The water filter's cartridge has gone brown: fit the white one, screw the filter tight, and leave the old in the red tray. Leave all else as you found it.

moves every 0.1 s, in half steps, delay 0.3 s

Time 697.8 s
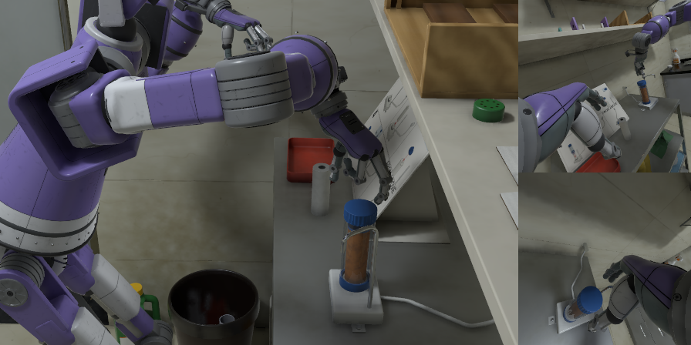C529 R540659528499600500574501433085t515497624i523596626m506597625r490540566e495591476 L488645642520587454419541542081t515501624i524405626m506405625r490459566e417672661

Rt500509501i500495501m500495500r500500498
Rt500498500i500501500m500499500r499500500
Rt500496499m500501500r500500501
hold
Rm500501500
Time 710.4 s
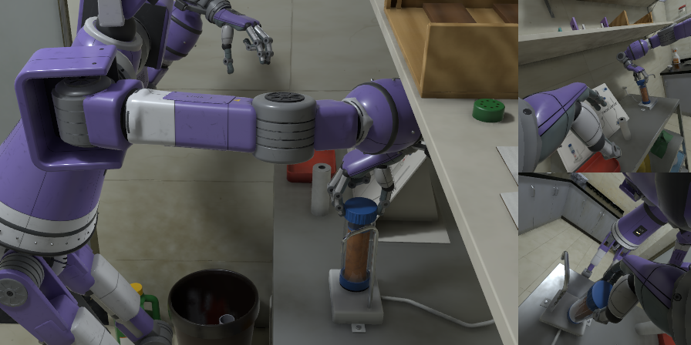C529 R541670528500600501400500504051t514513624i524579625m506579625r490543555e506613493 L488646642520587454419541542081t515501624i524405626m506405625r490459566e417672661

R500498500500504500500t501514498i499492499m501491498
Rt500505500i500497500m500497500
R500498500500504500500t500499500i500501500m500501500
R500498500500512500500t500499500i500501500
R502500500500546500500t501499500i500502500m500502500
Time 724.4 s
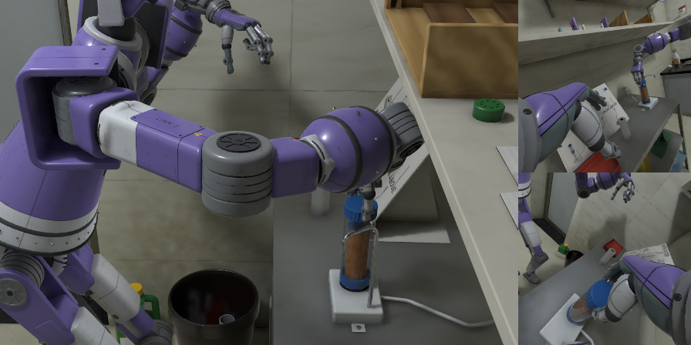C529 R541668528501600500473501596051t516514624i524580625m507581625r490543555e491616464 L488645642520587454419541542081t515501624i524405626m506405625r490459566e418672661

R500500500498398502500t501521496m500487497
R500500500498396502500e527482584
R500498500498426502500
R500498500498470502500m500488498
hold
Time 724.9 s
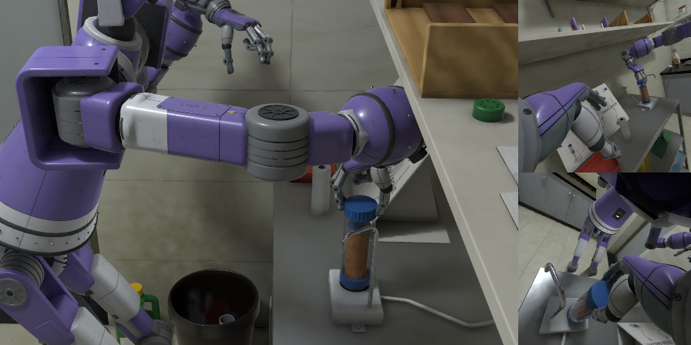C529 R541668528501600501406501533051t515514625i524580625m507580625r490543555e504615487 L488645642520587454419541542081t515501624i524405626m506405625r490459566e418672661

hold
hold
Rt501514498i499493499m500492498
R500500500500504500500t500503500i500498500m500498500
Rt500499500i500501500m500501500
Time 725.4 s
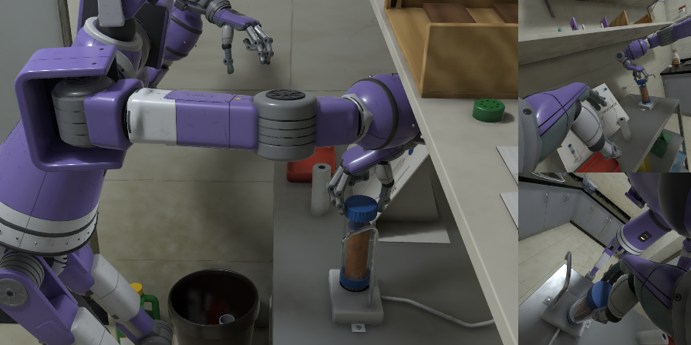C529 R541668528500600500400500500051t515513624i524579625m507580626r490543555e506613494 L488645642520587454419541542081t515501624i524405626m506405625r490459566e418672661

R500500500500512500500t500499500i500502500m500502500e497492494
R500500500500546500500t500499500i500502500m500502500
R500500500500584500500t501498500i500503500m500502500
R500500498500600500500t501494500i500506500m500506500r500499502e472502420
R500500498500604500500i499506500r500499505
R500500500500604500500r500499505e452494405
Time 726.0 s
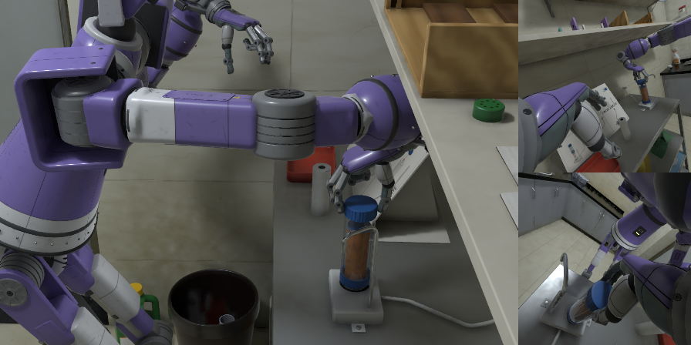C529 R541668528500600500401500516056t514511624i524581625m507582626r490543555e505612492 L488646642520586454419541542081t515501624i524405626m506405625r490459566e418672661

R498500500502606500500t500499500r500499505
R498498500502604498500r500499505e443486414
R500498500502604498500r500499504
R500500500502604498500r500499503e444472438
R500498500502596498500e453458458
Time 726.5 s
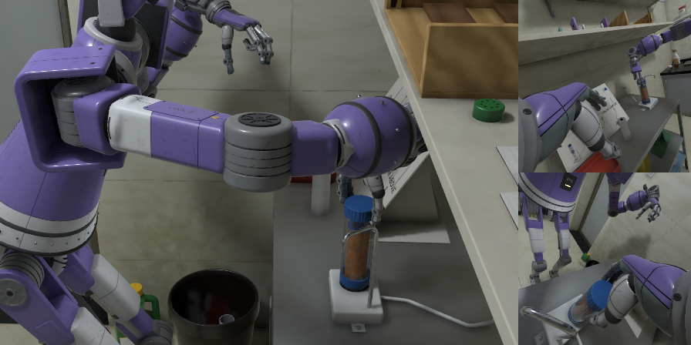C529 R541668528500600499457501590068t515505624i524588626m507588626r490542561e495612469 L488646642520586454419541542081t515501624i524405626m506405625r490459566e418672661

R500498500502586498500
R498498502502574498500e477452491 Le502500500
R498500502502568500500e486466496
R498500502502568500500e495502493
R498500500500570500500e503528492
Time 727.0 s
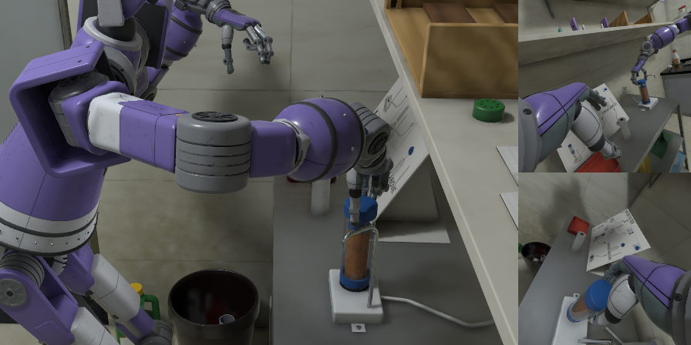C529 R542668527500600499545501589068t515505624i523588626m507588626r490540566e482603455 L488645642520586454419541542081t515501624i524405626m506405625r490459566e418672661

R502498498500574498500e510528503 Le496496501
R502500500500586498500
R504496503500598498500
R502502502500602500500e554490562
R502500502500604500500
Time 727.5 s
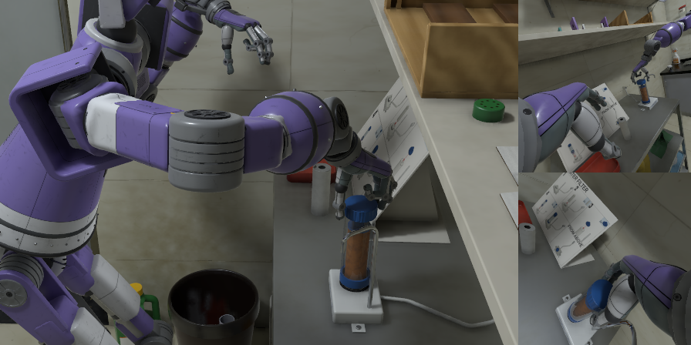C529 R541669527499600500590501544068t515505624i523588626m507588626r490540566e481603454 L488646641520586454419541542081t515501624i524405626m506405625r490459566e418672661

R500500500498606500500e560492584
R498502500498604502500e553490588
R500500500498606502500
R500500502498606502500e538486592
R498502502498604502500e528468592
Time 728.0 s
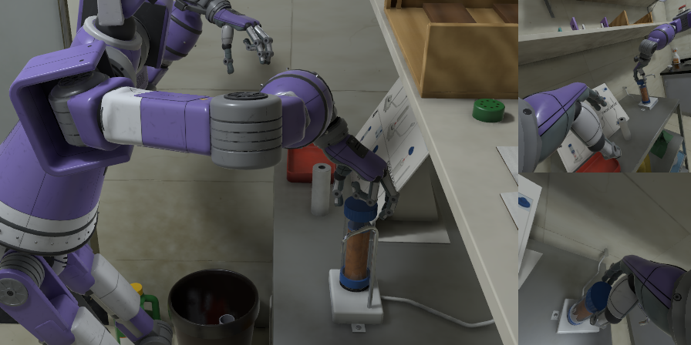C529 R542668528500600501588500453068t515505624i523588626m507588626r490540566e494602470 L488646642520587454419541542081t515501624i524405626m506405625r490459566e417672661

R500498502498600502500e518466581
R500498500500566502500
R500498500
R498500500500504500500
hold
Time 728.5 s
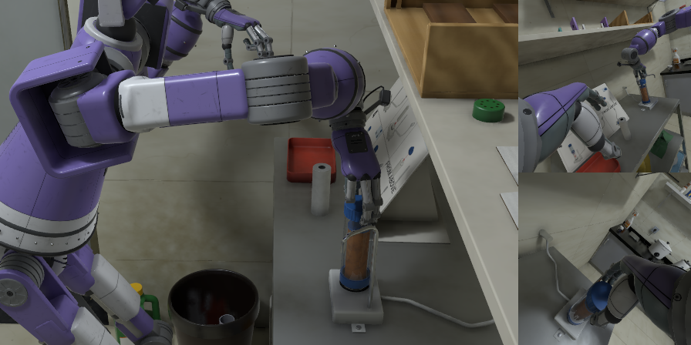C529 R541668528500600500511500401068t515505624i523588626m507588626r490540566e503597492 L488645642520587454419541542081t515501624i524405626m506405625r490459566e417672661

hold
hold
R500500500500498500500t500502500i500498500m500498500
R500500498500496500500t500508500i500493500m500492500
R500500498500494500500t500507500
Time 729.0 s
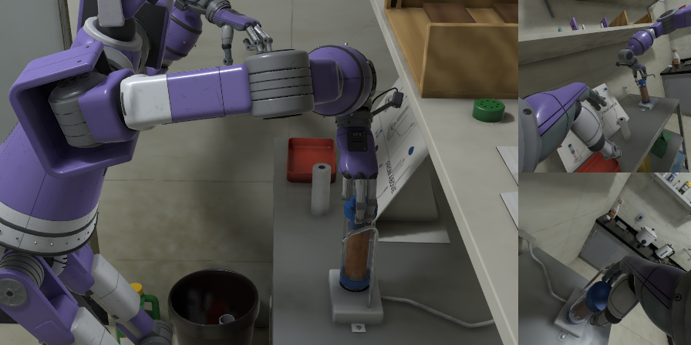C529 R541668528500600500500500400068t515505624i523588626m507588626r490540566e504597494 L488645642520587454419541542081t515501624i524405626m506405625r490459566e417672661

R500500500500494500500t500508500i500497500m500496499r500500499
R502500500500494500500t501517498i500493499m500494498r500500497
R502500500500486500500t501528495i499488499m499489497e496488497
R500500498500450500500t502529494i499488498m499488497r500500497
R500498498500412500500t502531493i499485498m500484497r500500497
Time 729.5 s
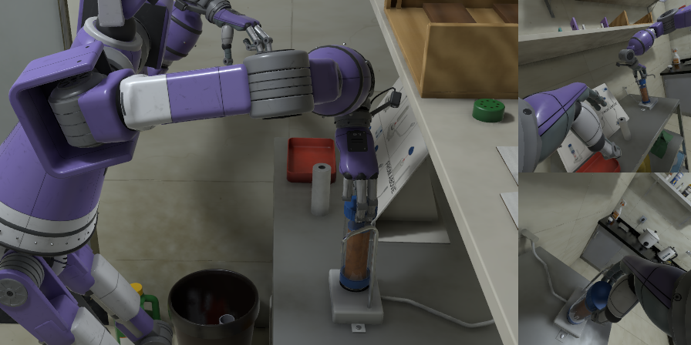C529 R541668528500600500504500400055t515511625i523582626m507581625r490540566e503597493 L488645642520586454419541542081t515501624i524405626m506405625r490459566e417672661

R501498496500392500500e469478429
R501498496500388500500t501529493m500485497r500500497
R500500498500388500500t501528494i499488498m500487497e455488415
R500500498500390500500t500525496i499490499m500489498r500501497
R500500498500388500500t500523496i499491499m500490498
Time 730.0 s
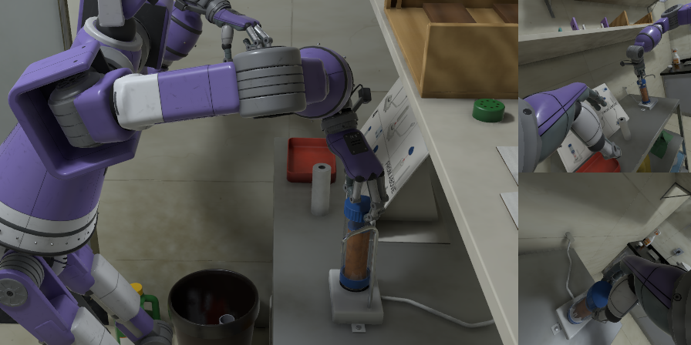C529 R541668528500600500557500418051t516513625i524579625m506579625r490540561e499592484 L488646642520586454419541542081t515501624i524405626m506405625r490459566e417672661

R500500498502390500500t499521497i499492499m500491498r500501498e442514418
R500500498502402500500t500519497i499492499m500491498r500501499
R500500500502410500500t500518497m500492498
R500498500502430498500m500491498r499501499
R500490498502462498500t501520497i499491499m500490498
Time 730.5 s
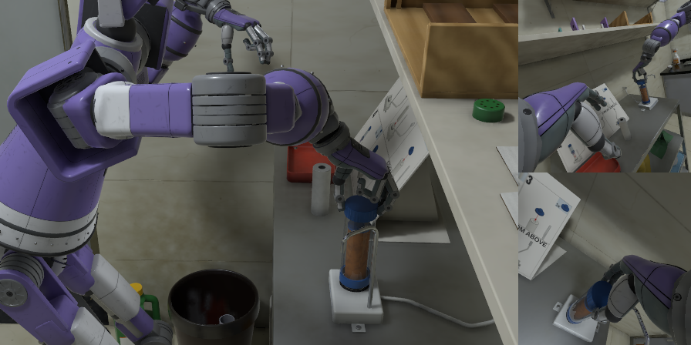C529 R541668528499600499600501506051t516513624i524580625m507580625r490542557e486593462 L488645641520586454419541542081t515501624i524405626m506405625r490459566e417672661

R500486498t501521497i499490499m499489498
Rt501522497
hold
R502498500t501522496
hold
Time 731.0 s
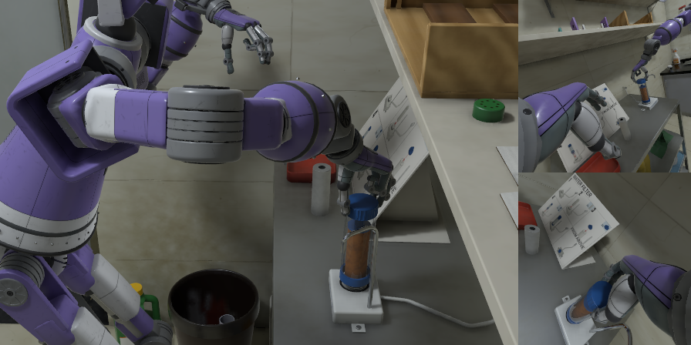C529 R541667527500600500584500554052t515514624i524580625m506580625r489543556e480594456 L488645641520586454419541542081t515501624i524405626m506405625r490459566e417672661

hold
hold
hold
R498474502e495502495 L523510465506514497500t500494500i500503500m500504500
R497446504498500498500e491500493 L546520427513526492500m500505500
R500420502e485482494 L556524411515532490500i500503500
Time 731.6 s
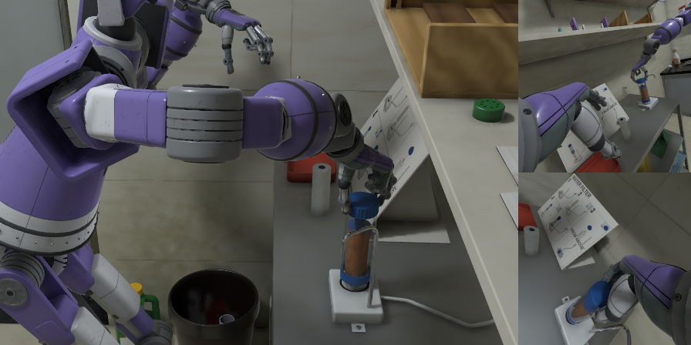C529 R542666528500600500584500554051t515514624i524580625m506580625r489543556e480594456 L488645642520587454419541542081t515501624i524405626m506405625r490459566e417672661

R500404500e484468500 L554524410514532488500i500503500
R500398500e482462502 L550524410514532488500t500498500i500499500
R498396500e484466502 L548522409512532487500t500500501i500502500
R489406491500494502500e483488492 L546522409512532487500t500501500
R477414477500486502500t501520497e476502481 L547522405512532485500t500501500
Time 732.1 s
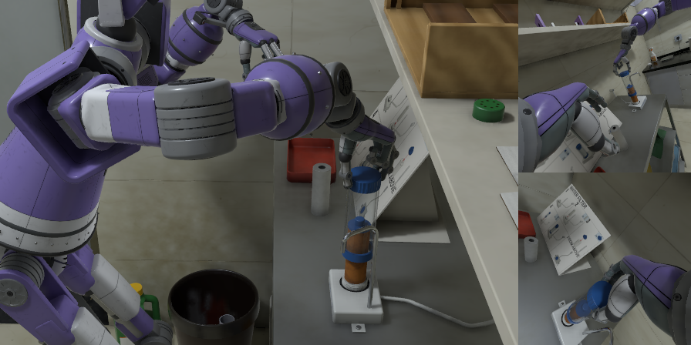C529 R541651528501600499584500554051t515514624i524580625m506580625r489543556e477591454 L499651625516590459433540563071t515496624i524408626m506410625r490459566e426670664

R461432457500476500500 L545522405512530483500e584506475
R449444441500468500500e453532456 L543520405510528483500e586510461
R445456428500466500500 L541520403512528483500e585508453
R452464421500466500500 L541516403512528483500e584504444
R463476412500472502500 L539516400513528481500
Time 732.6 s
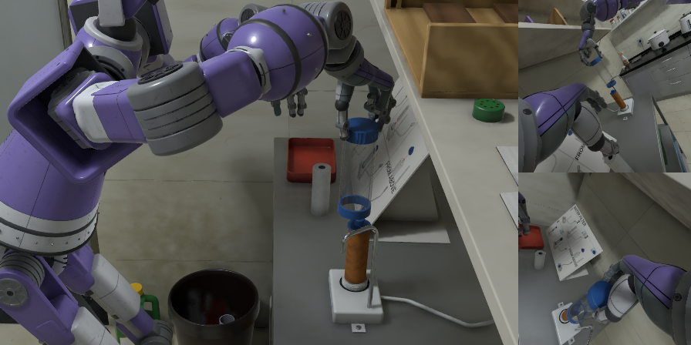C529 R537626523501600499578500562051t515514625i524580625m506580625r489543556e470588451 L511657600515593466460537584071t515496624i524410626m506410625r490459566e446668662

R474492406500480502500 L539516400513528481500
R489512402t501521496m501489497 L537514402513526481500
R503524400500502502500 L535514400515526480500
R515532403498512502500 L535514402515524480500
R520538406498518502500 L535514400515522478500
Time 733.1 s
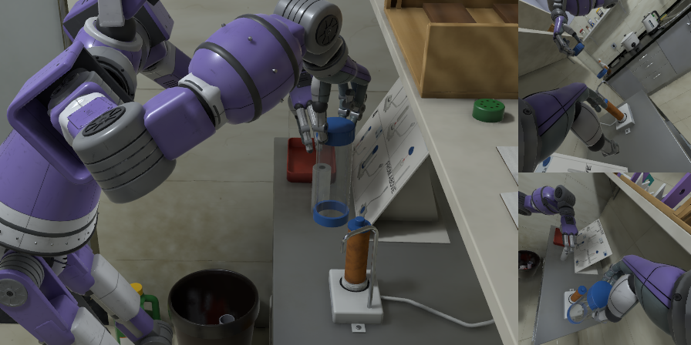C529 R525618501502600500559499581051t515514625i524580625m506580625r489543556e457598440 L522662574521594472489530595071t515496624i524410626m506410625r490459566e468669648

R526540409500522500500 L533514399517522478500
R527538417500522500500 L531512399519520478500
R517526448498514500500 L530510397519520476500e552458428
R506508483498506500500 L527510403519518478500e545454433
L518506442512510485500
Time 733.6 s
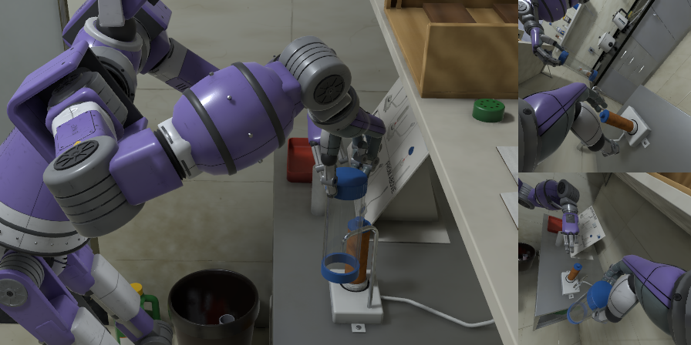C529 R529627475501600500567500574051t515514624i524580625m507580625r489543556e449606436 L531666547532593480515515598071t515496624i524410626m506410625r490459566e485665628

R500498502 L507502479
hold
hold
hold
hold
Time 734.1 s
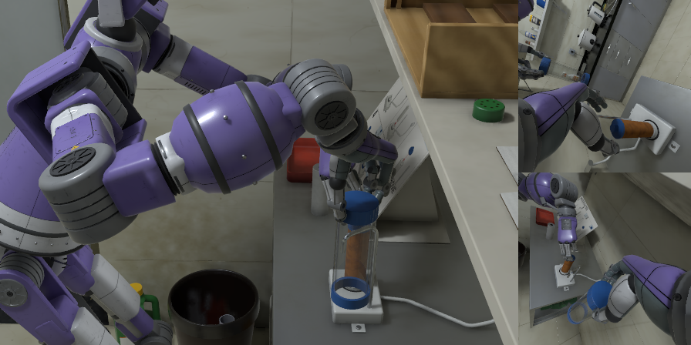C529 R531630468501600499572500569051t515514624i524580625m507580625r489543556e448607436 L537668529543589488528499596071t515496624i524410626m506410625r490459566e494657614

hold
L506524499t500497500i500501500m501503500
L513548496t500495500i500503500m501505500
L513556496t500495500i500503500m500505500
Rt502522497m499489498 L511550495t500495500i500504500m500505500
L508540497i500503500
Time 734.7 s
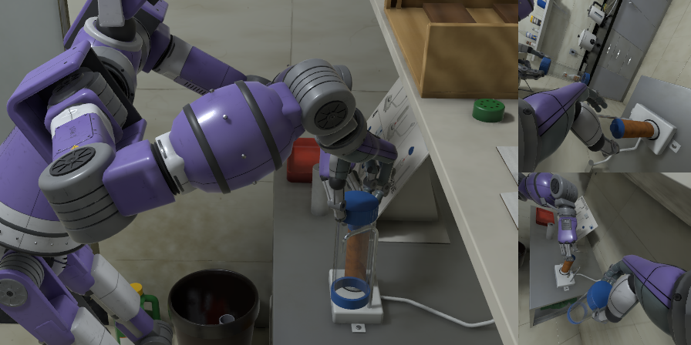C529 R531630468501600499572500569051t515514624i524580625m507580625r489543556e448607436 L538670529544589487528500596070t515495624i524411626m506411625r490459566e493658614

L506528499i500504500
Lt500497500i500501500m500502500
L500504500t500492500i500503500m500504500r500500498
Lt500499500i500501500m500501500r500501500
Lt500503500m500499500r500500501
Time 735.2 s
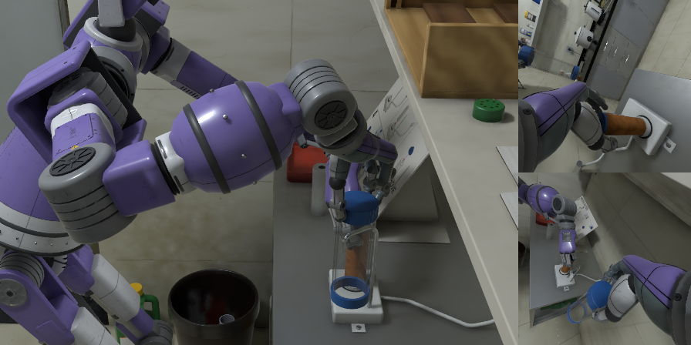C529 R531630468501600499572500569051t516514625i524580625m506580625r489543556e448607436 L541682528544589488528500596057t515489624i524416626m507417625r490459566e490662613

Lr500500501
hold
Lt500497500i500502500m500503500
Lt500491500i500508500m500509500
Lt500488500i500512500m500512500
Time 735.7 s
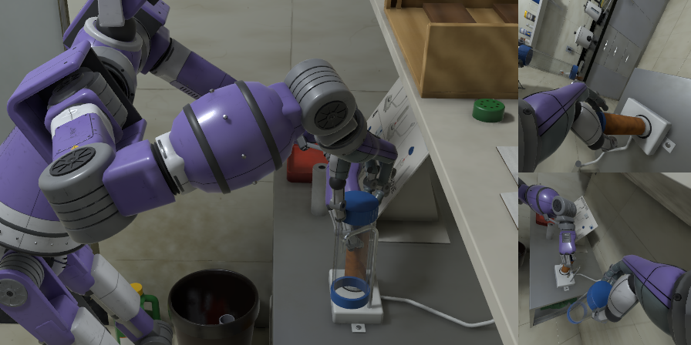C529 R531630468501600499572500569051t516514625i524580625m506580625r489543556e448607436 L541683528544589488528500596055t515488624i524418626m507418625r490460566e490662613

Lt500493500i500509500m500507500
Lt500495499i500503499m500503499r500500499
Lt501488498i499504499m500505498r500500497
Lt501481495i499507498m499508497
Li499508498m499509497r500500497
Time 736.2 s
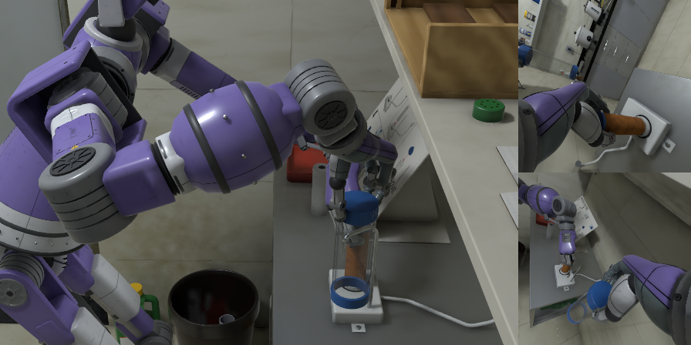C529 R531630468501600499572500569051t516514625i524580625m506580625r489543556e448607436 L541683528544589488528500596036t515479625i524428626m507428625r490460566e490662613

Lt501481495i499511498m500511497r500500497
L500494500
L500488500m500511497r500500497
L500480500i499510498
L500472500r500499497
L500464500
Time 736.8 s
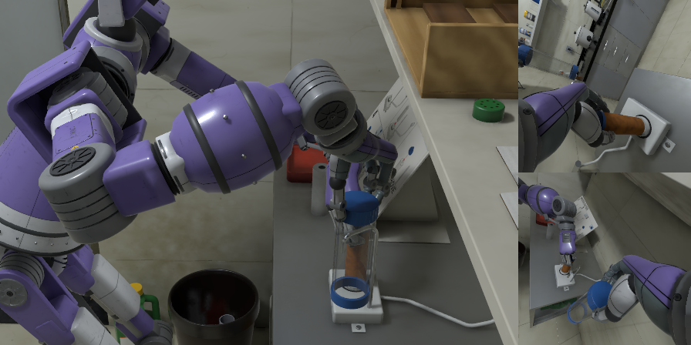C529 R531630468501600499572500569051t516514625i524580625m506580625r489543556e448607436 L541682528544589488528500596033t515477624i524429625m506429625r490460561e490662613

L500464500
L498478500r500499498
hold
hold
hold
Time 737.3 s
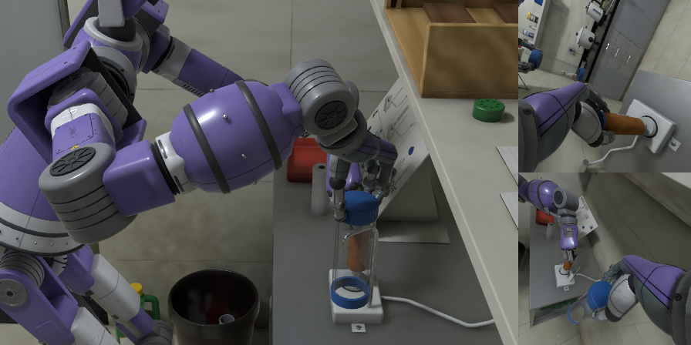C529 R531630468501600499572500569051t516514625i524580625m506580625r489543556e448607436 L541675528544589488528500596033t515477624i524429625m506429625r490459557e493659613

hold
hold
hold
L497482540500498500500
L493466582500496500500
L491460600500494502500
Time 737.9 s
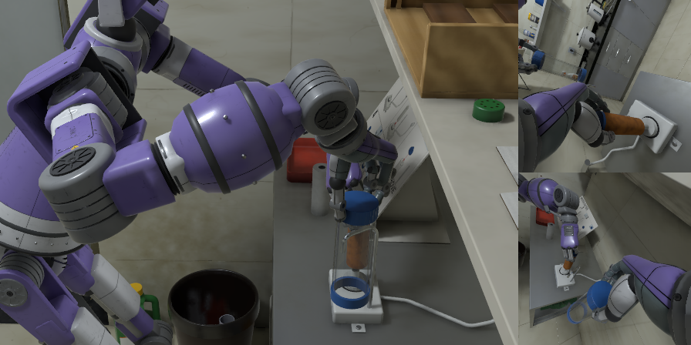C529 R531630468501600499572500569051t516514625i524580625m506580625r489543556e448607436 L541674528544589487528500596033t515477624i524429625m506429625r490458556e493658613

L489462599502494502500
L487464597502492502500
L485468597500490502500
L483472599499490504500
L481474600499488504500
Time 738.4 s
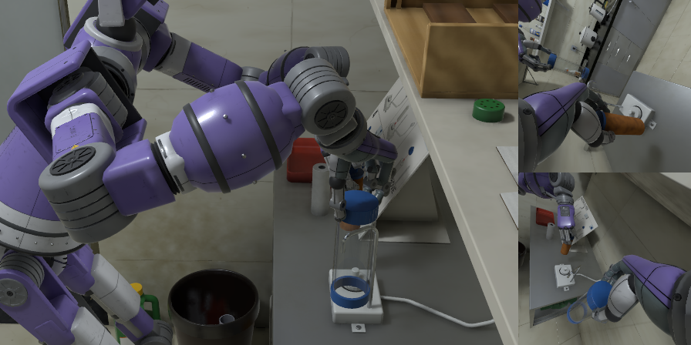C529 R531630469501600499572500569051t516514625i524580625m506580625r489543556e448607436 L539665550544589490524500597033t515477624i524429625m506429625r490458556e491657628

L479476602499486504500
L479482600499486504500
L479486602497482504500
L479492602497480504500
L479500602499478504500
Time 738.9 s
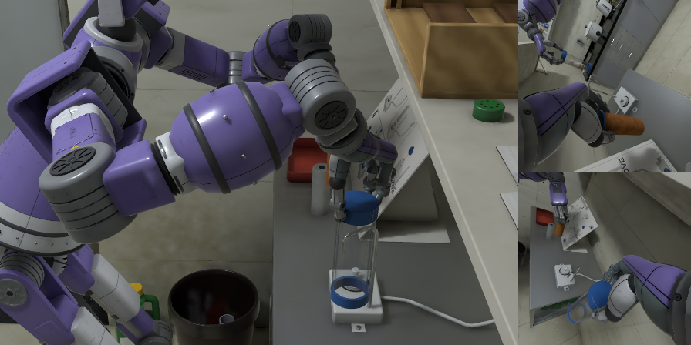C529 R531630468501600499572500569051t516514625i524580625m506580625r489543556e448607436 L534658577543590494513501599033t515477624i524429625m506429625r490458556e482655648

L481508600499476504500
L483516599499474504500
L485524599499472504500
Rt500521496i498490499m501489498 L488536595502470502500e414488541
L492546590502470500500
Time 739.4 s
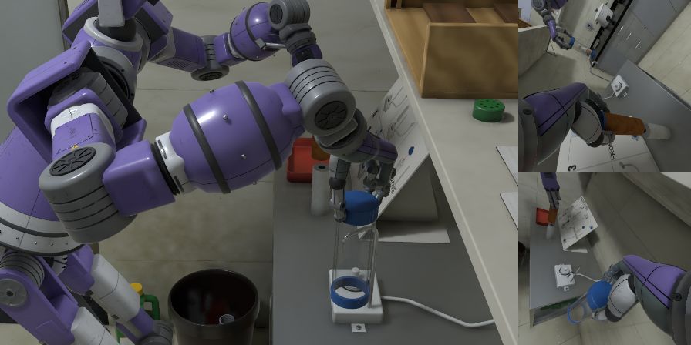C529 R531630468501600499572500569051t516514625i524580625m506580625r489543556e448607436 L528658604541591500492503600033t515477624i524429625m506429625r490458556e464652667

L497556586504470499500
L501564583504470499500
L504568577504472497500
L507566571507474495500
L504542543504484497500
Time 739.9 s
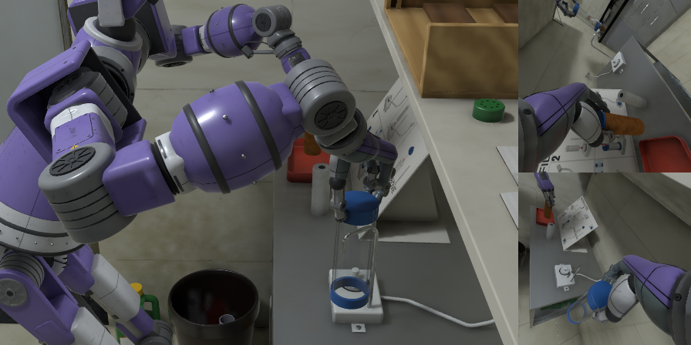C529 R531630468501600499572500569052t515514624i523580625m507580625r489543556e448607436 L526670630539591512465502594033t515477624i524429625m506429625r490458556e441649678

hold
L500500500502498500500
Rt502522496
hold
hold
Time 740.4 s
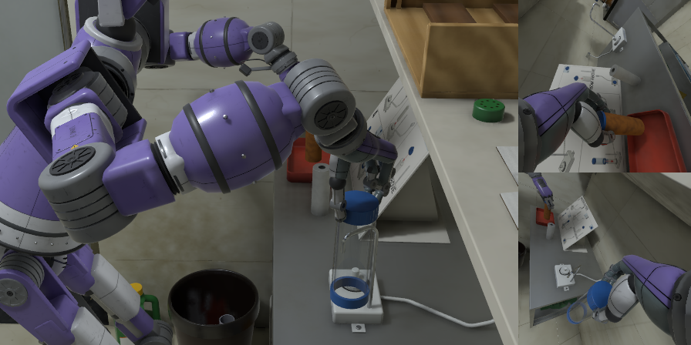C529 R531630469501600499572500569052t515514624i523580625m507580625r489543556e448607436 L527681642538590520452501587033t515477624i524429625m506429625r490458556e431650678

hold
L500522500
L500544502
L500548502
L500538502
L500526502e495518489
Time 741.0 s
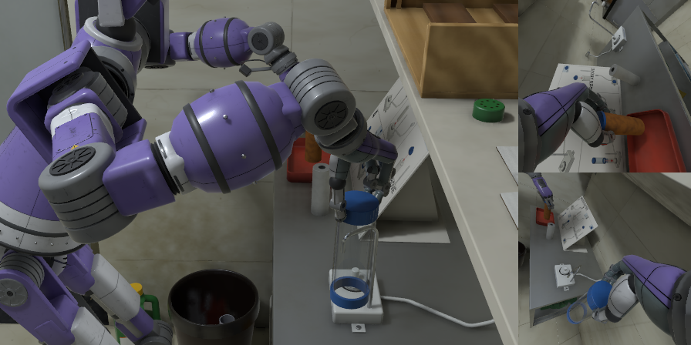C529 R531630468501600499572500569051t515514624i523580625m507580626r489543556e448607436 L527683642538590521451500587033t515477624i524429625m506429625r490458556e431651678

L500518502
hold
hold
hold
Lt500491498i499505499m500505498
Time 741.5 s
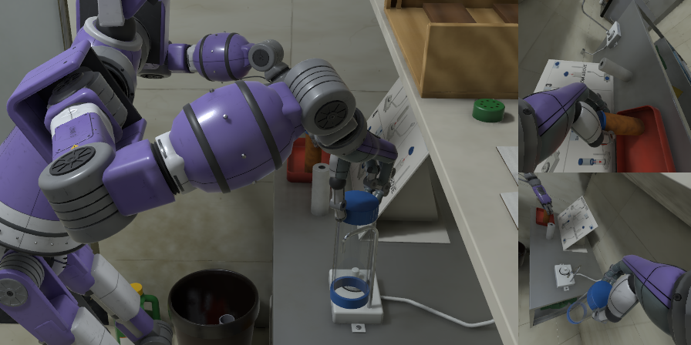C529 R531630468501600499572500569051t515514624i523580625m507580626r489543556e448607436 L527692643538590521451500587033t515477624i524429625m506429625r490458556e429656675

L500500500t500501500i500501500m500501500
L500498500i500499500m500499500
L500494500t500501500i500498500m500498500
L496476497t500501500i500497500m500497500
L491456495t500502500i500497500m500497500
L487446492t500508500i500492500m500492500r500501504
L487444488t500513500i500488500m500488500r500502506
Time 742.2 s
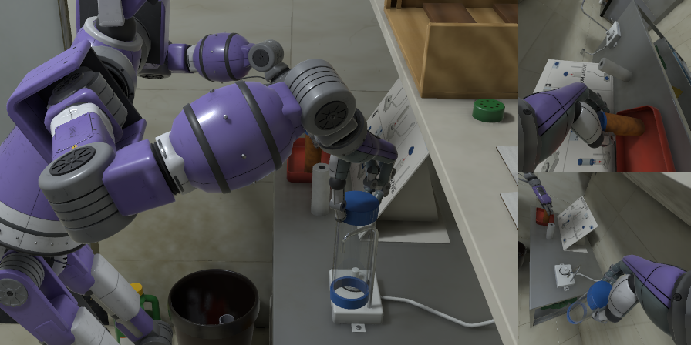C529 R531630468501600499572500569051t515514624i523580625m507580626r489543556e448607436 L527691642538590521451500587037t515480624i524427625m506427625r490458556e429655675

L492454467503504504500t500513500i500487500m500487500r500502507
Rt502521497m499488497 L496466441505508507500t500509500r500501506
L498484421505510507500r500500504
L500500407501516506500
L503512402496520501500
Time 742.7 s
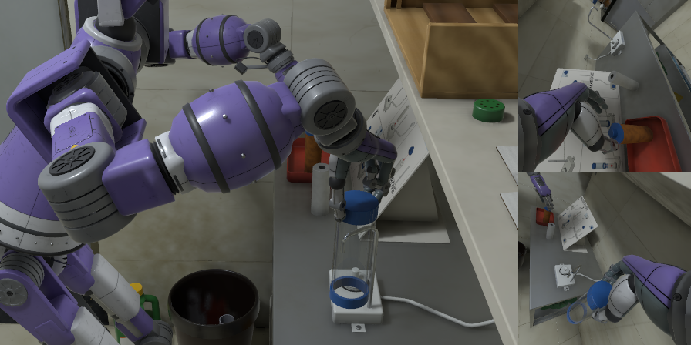C529 R531630469501600499572500569051t515514624i523580625m507580626r489543556e448607436 L524678637537590522453498588065t515493624i524413626m506413625r490460563e431649678

Rt501522496 L505516400493522495500
L507518402495520491500e540556453
L508516406497518490500
L506508440499512492500
hold
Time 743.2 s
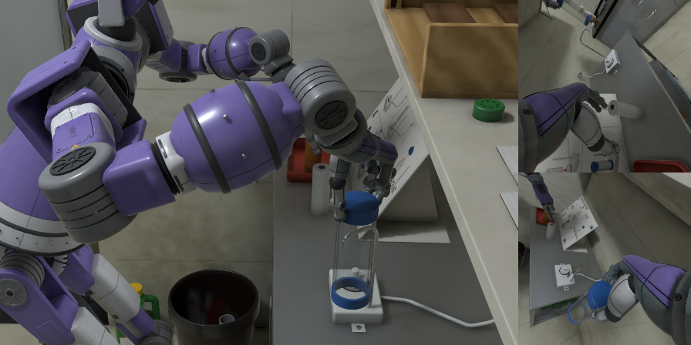C529 R531630469501600499572500569051t516514625i523580625m506580625r489543556e448607436 L525679611539591515468498595070t515496624i524411626m506411625r490460566e445656672

hold
hold
hold
hold
hold
